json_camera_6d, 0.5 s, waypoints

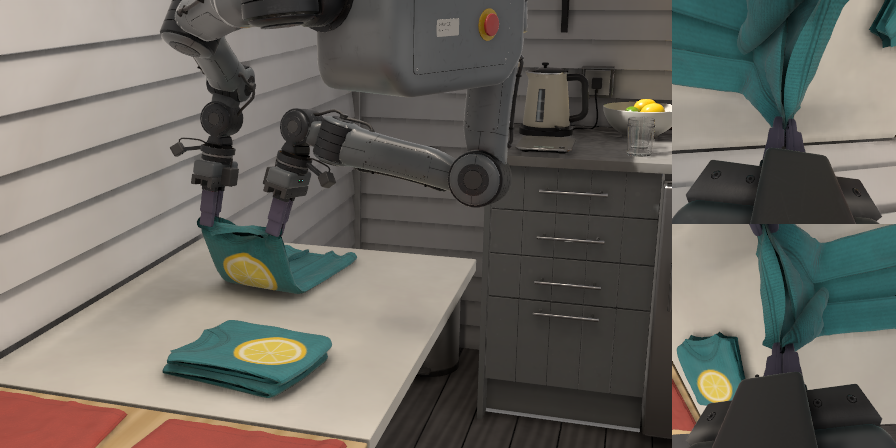R -120 9 1801, -27 94 23, 41 -10 91, 5. L -259 -9 1869, -14 97 17, -43 9 -90, 6. Base. Camera 647, -1 -96 -26
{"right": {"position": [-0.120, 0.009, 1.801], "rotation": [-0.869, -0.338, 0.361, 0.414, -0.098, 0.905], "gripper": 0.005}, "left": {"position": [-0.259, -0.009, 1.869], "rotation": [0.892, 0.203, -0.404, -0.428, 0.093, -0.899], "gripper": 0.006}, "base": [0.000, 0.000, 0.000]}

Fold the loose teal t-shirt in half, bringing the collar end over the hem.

{"right": {"position": [-0.118, 0.008, 1.801], "rotation": [-0.869, -0.338, 0.360, 0.413, -0.097, 0.906], "gripper": 0.000}, "left": {"position": [-0.259, -0.010, 1.869], "rotation": [0.892, 0.204, -0.404, -0.428, 0.092, -0.899], "gripper": 0.005}, "base": [0.026, -0.073, 0.001]}
